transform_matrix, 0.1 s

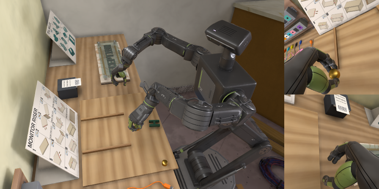R 511 -286 103, -17 13 -98, 83 -52 -21, 38, tips 15 20 125, 23 74 125, 6 74 125, -10 40 66, -22 39 60. L 478 74 106, -2 -1 -100, -93 -36 2, 18, tips 15 -28 124, 25 -62 126, 6 -62 124, -10 -43 56, -22 -42 51. Base. Camera 626 847 984, -16 -74 -65, -98 20 1
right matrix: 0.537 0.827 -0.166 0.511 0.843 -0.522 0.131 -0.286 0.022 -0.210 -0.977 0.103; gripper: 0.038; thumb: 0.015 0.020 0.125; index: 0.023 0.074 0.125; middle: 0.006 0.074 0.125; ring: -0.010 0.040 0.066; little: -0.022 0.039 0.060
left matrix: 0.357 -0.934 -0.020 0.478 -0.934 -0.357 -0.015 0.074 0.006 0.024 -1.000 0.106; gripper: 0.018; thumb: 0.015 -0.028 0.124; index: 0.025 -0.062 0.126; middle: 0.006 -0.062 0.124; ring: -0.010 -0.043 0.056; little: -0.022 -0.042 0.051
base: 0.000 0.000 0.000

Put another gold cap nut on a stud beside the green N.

right matrix: 0.364 0.917 -0.160 0.492 0.931 -0.355 0.086 -0.238 0.022 -0.180 -0.983 0.100; gripper: 0.039; little: -0.021 0.039 0.060
left matrix: 0.358 -0.933 -0.016 0.481 -0.934 -0.358 -0.008 0.125 0.002 0.018 -1.000 0.108; gripper: 0.004; thumb: 0.017 -0.045 0.120; index: 0.022 -0.051 0.122; middle: 0.006 -0.057 0.122; ring: -0.010 -0.042 0.056; little: -0.021 -0.041 0.051
base: 0.000 0.000 -0.001
